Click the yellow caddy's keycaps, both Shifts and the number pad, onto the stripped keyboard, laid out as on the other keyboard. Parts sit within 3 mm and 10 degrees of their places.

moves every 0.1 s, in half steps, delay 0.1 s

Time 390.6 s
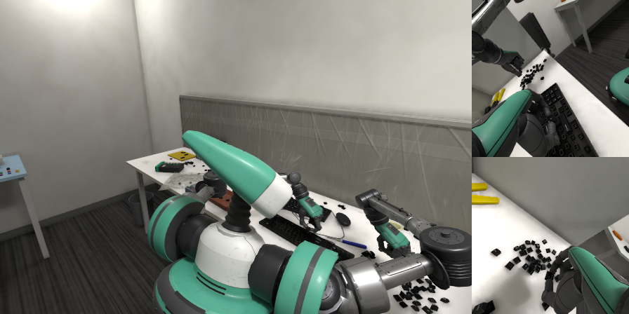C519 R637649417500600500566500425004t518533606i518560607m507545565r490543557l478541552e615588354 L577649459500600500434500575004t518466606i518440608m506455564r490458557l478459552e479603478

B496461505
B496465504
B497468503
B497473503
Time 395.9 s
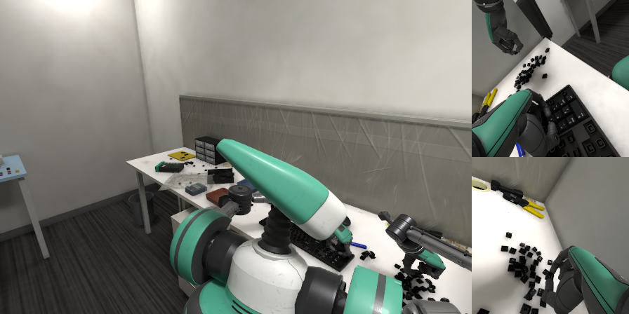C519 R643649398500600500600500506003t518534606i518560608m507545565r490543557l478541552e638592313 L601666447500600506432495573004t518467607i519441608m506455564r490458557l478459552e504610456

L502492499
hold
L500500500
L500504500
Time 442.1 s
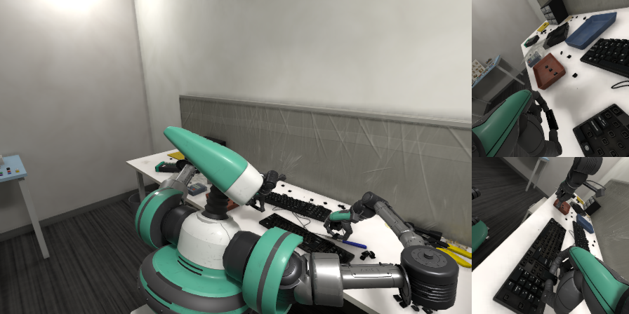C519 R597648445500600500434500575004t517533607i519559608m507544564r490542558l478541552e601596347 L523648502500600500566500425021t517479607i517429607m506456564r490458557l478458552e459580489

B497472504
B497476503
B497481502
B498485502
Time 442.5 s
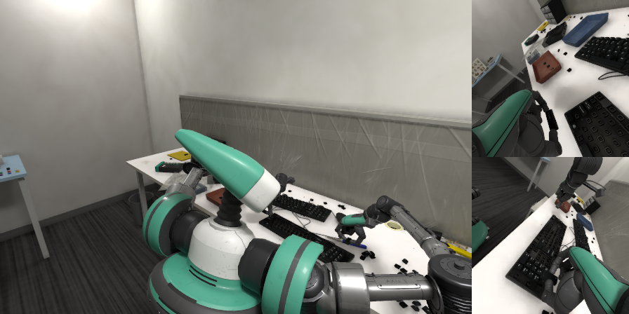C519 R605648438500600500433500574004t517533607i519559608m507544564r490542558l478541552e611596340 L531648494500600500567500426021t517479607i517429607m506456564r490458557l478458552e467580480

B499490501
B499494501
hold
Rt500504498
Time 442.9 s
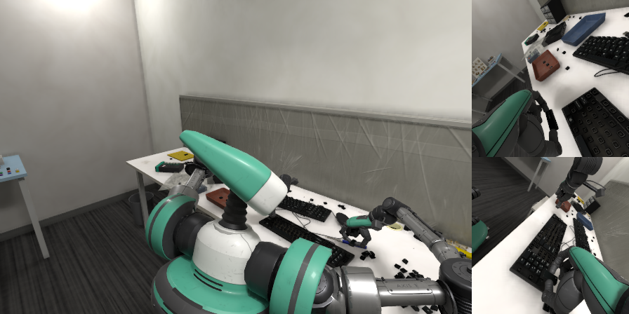C519 R609648435500600500432500574004t517533607i519559608m507544564r490542558l478541552e614596338 L534648491500600500567500426021t517479607i517429607m506456564r490458557l478458552e470580477

hold
hold
hold
L505506513
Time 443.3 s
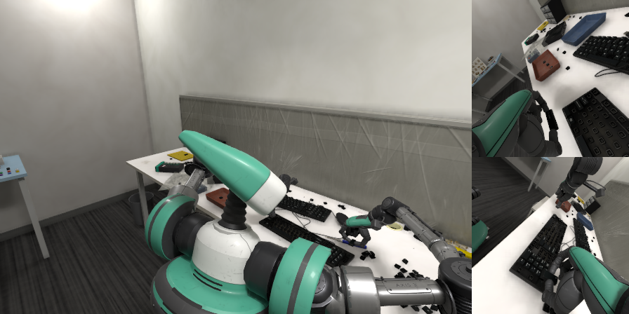C519 R608648436500600500432500574004t517533606i519559608m507544564r490542558l478541552e614596338 L534648491500600500567500426021t517479607i517429607m506456564r490458557l478458552e470580477

L508520529
L511548544499502498500
L511570548
L507568537502502495500t501496498i500504499
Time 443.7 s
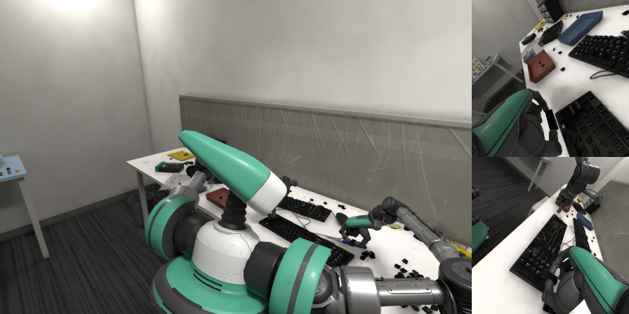C519 R608648436500600500432500574004t517533606i519559608m507544564r490542558l478541552e614596338 L536655498500600500567500426021t516479607i517429607m506456564r490458557l478458552e471583478

L506548520503500492500e500518504
L501524506
L500506500501500497500
hold
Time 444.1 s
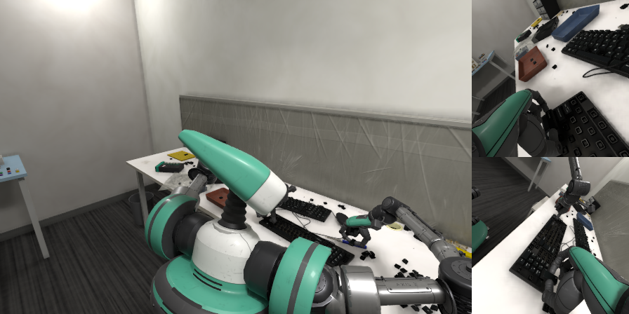C519 R608648436500600500432500574004t517533606i519559608m507544564r490542558l478541552e614595338 L537664502504600501567498426021t517478606i517429608m506456564r490458557l478458552e472588479

hold
hold
hold
L497498499
hold
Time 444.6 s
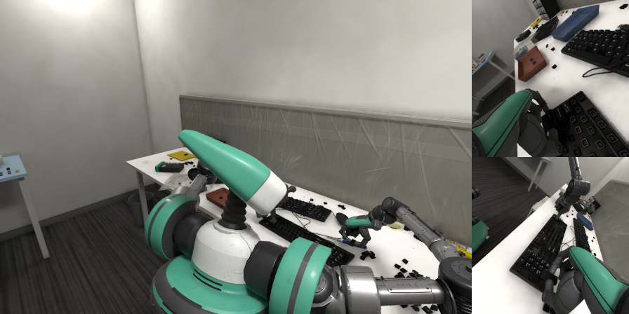C519 R608648436500600500432500574004t517533606i519559608m507544564r490542558l478541552e614596338 L537664502504600501567498426021t517478606i517429608m506456564r490458557l478458552e472588479

L498498501
hold
hold
Rt501503498
L500500500501502502500
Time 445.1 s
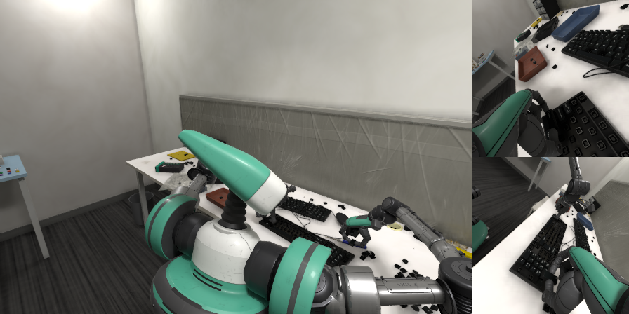C519 R608648436500600500432500574004t517533606i519559608m507544564r490542558l478541552e614596338 L537664502504600501567498426021t517478606i517429608m506456564r490458557l478458552e472588479

L502504499505504504500
L502508499505504504500
L499510498
L499508498
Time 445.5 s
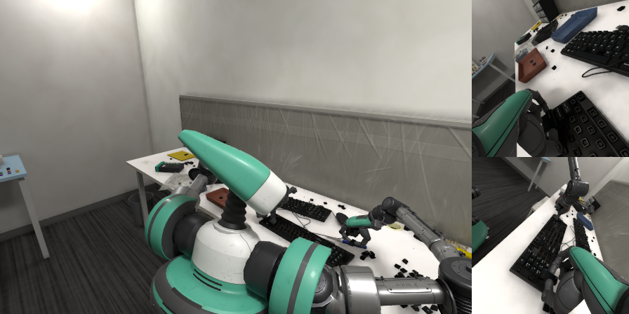C519 R608648436500600500432500574003t518533606i519559608m507544564r490542558l478541552e614596338 L537665502502600503565501424021t517478606i517429608m506456564r490458557l478458552e473588479

Lt499497499
L500500500
hold
hold
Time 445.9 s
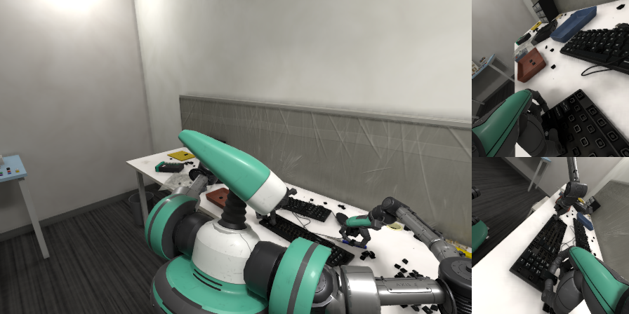C519 R608648436500600500432500574003t518533606i519559608m507544564r490542558l478541552e614596338 L537666502502600503565501424021t517478606i517429608m506456564r490458557l478458552e473589479

Lt500499500i500502500
Lt501500500i500501500
Lt500501500i500499500
Lt500502500i500499500
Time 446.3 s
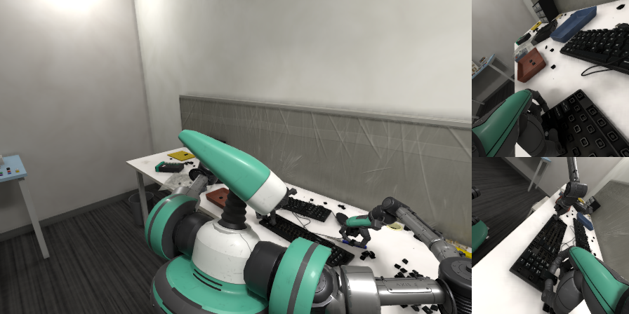C519 R608648436500600500432500574003t518533606i519559608m507544564r490542558l478541552e614596338 L537666502502600503565501424022t517478607i517428608m506456564r490458557l478458552e473589479

Lt499503500i500498500
Lt499503500i500497500
Lt499503500
Lt500501500m500501505r500502503l501502503
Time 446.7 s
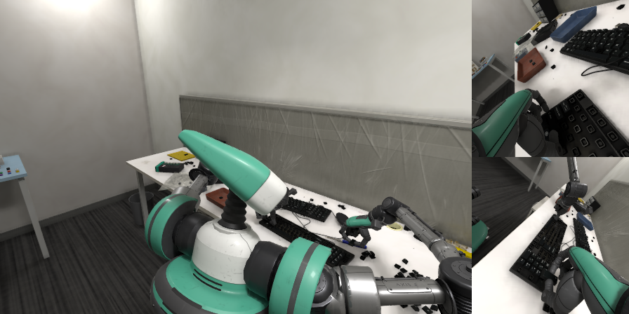C519 R608648436500600500432500574003t518533606i519559608m507544564r490542558l478541552e614596338 L537666502502600503565501424026t517481607i517426608m506456564r490458557l478458552e473589479

Lm500501507r500503504l500501503
Lm500501507r500502506l501503504
Lm500500505r500500505l501502503
Lm500500503l501501503
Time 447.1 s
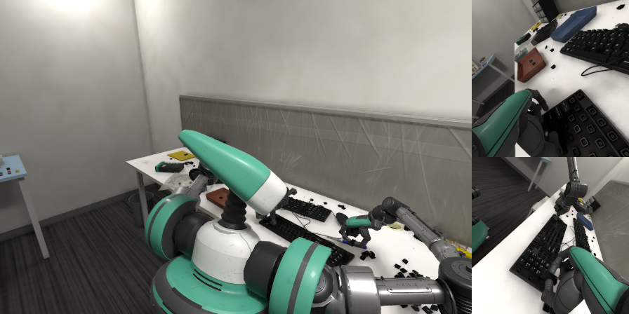C519 R608648436500600500432500574003t518533606i519559608m507544564r490542558l478541552e614596338 L537666502502600503565501424027t516482607i516424608m506457570r490460561l478460555e473589479

Lm500500502r500500502
Lr500500502
Ll500500501
L498494501l500500501
L496482505501500502500
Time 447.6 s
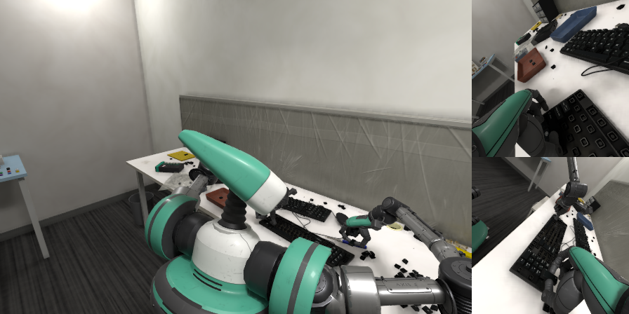C519 R608648436500600500432500574003t518533606i519559608m507544564r490542558l478541552e614596338 L537666502502600503565501424027t517482607i516424608m506457574r490460566l479461559e473589479

L488480515503500505500
L477488530504500507500m500500501
L475500531502500508500
L485508519
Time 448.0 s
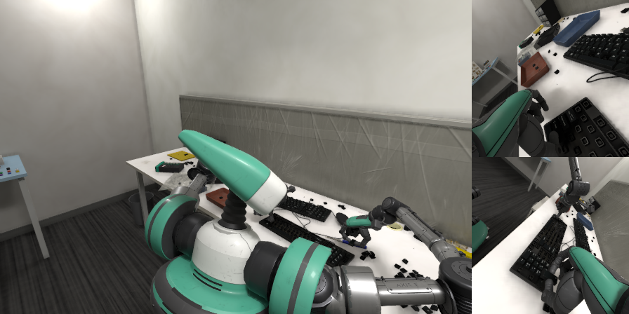C519 R608648436500600500432500574003t518533606i519559608m507544564r490542558l478541552e614596338 L533663506498600504565505424027t517482607i516424608m506457574r490460566l478461559e472588479

L494516505501500502500
L498522501
L499528498
L499538498t500501500e513512500
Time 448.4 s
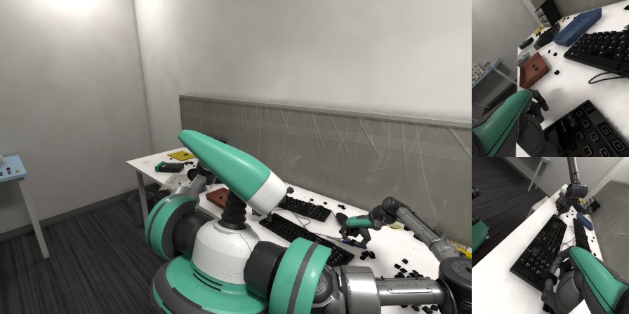C519 R608648435500600500432500574003t518533606i519559608m507544564r490542558l478541552e614596338 L532666508497600505565506424026t516482606i516424608m506457575r490460566l478461559e471589479

L498540501
L496540502t501503501
Lt502504502
Lt502505502
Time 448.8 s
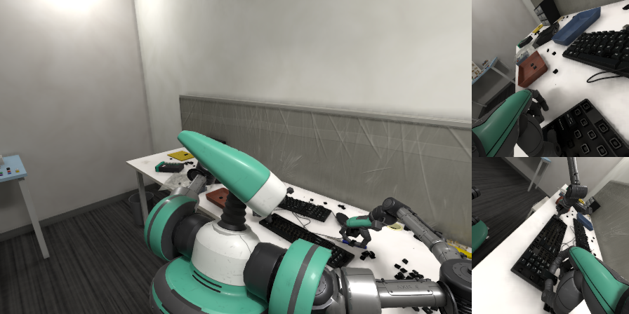C519 R608648435500600500432500574003t518533606i519559608m507544564r490542558l478541552e614596338 L533666507499600504565504424024t514479605i516424608m506457575r490460566l478461559e472589479

Lt503506502
R497506504500502500500 L494530501
R492518502500506500500 L494514501t503507503
R488540499500508500500 L498488496504504507500
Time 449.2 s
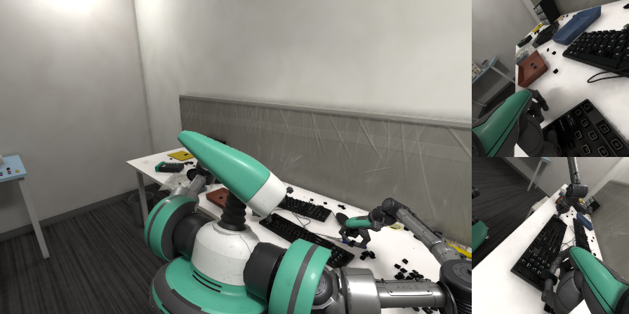C519 R608648435500600500433500574003t518533606i519559608m507544564r490542558l478541552e614596337 L533666507499600504565503424025t515481605i516424608m506457575r490460566l478461559e471589480

R487562496503508501500 L505456488503510505500t503506502
R487566493507506501500 L520436465501526502500t501504501
R492550493511504499500 L540442433497552499500t500499499e490456489
R497530495509502500500 L553458410495574498500t498496499e489458488
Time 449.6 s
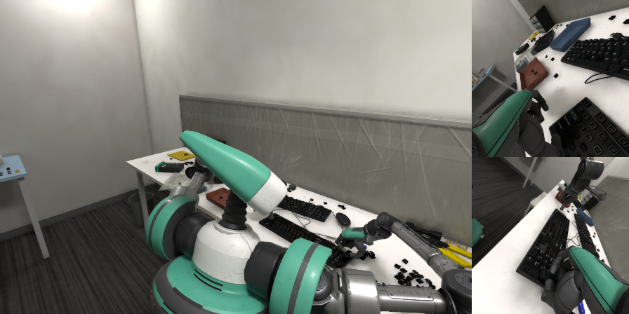C519 R605661434500600503437497578003t518533606i519559608m507544564r490542558l478541552e614600334 L535657503498600504554504416032t518487608i516424608m506457575r490460566l478461559e469585479

R499514498 L559468400495582498500e488466490
L561474399495584498500e495476491
L561478399496584500500
L559484400497582499500
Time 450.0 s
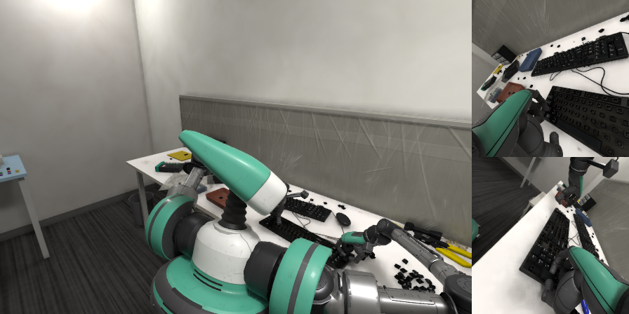C519 R605664434499600506437495578003t518533606i519559608m507544564r490542558l478541552e614601332 L548650482500600501497501400028t516483607i516424608m506457575r490460566l478461559e468578477

L557488406499576498500
L546492423497562499500e511494495
L531496446497542499500e509496495
L518496473499524498500
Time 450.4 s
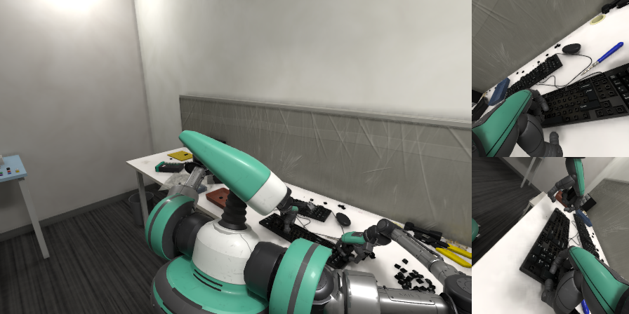C519 R605664434499600506437495578003t518533606i519559608m507544564r490542558l478541552e614602332 L559648464499600501449500414028t516483607i516424608m506457575r490460566l478461559e470577475

L506502490
L502498499
L500500500
R499500498
hold
